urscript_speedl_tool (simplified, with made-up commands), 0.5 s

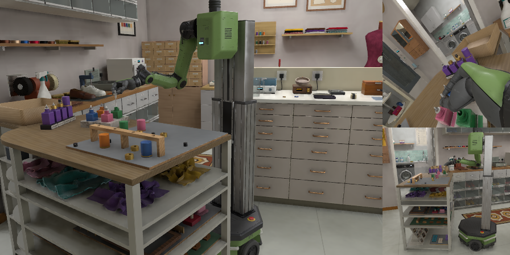R -399 212 1695, -20 37 -91, -97 4 23, 1, tips 15 35 124, 16 56 125, 6 45 66, -10 38 61. Base. Camera 1260, 0 24 97, 100 2 0

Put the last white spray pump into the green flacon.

speedl(in_tool([-0.020, 0.002, 0.007, 0.02, 0.01, -0.02]), a=5)
rq_move(255)
set_thumb([0.000, 0.000, 0.000])
set_index([0.000, 0.000, 0.000])
set_middle([0.000, 0.000, 0.000])
set_ring([0.000, 0.000, 0.000])
set_base([0.000, 0.000, 0.000])
